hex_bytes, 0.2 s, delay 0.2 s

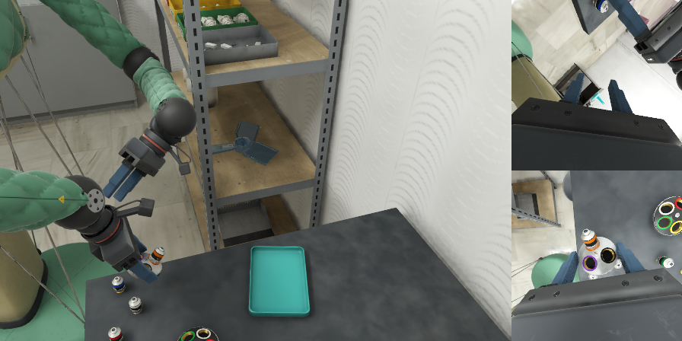R -221 635 518, 34 93 17, 45 0 -89, 70. L -301 566 646, -62 55 -56, -10 -76 -64, 45. Camera 717, 0 62 79, 100 0 0

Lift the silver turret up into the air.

73270575C8C173674975C8E383D8468157E98E496D
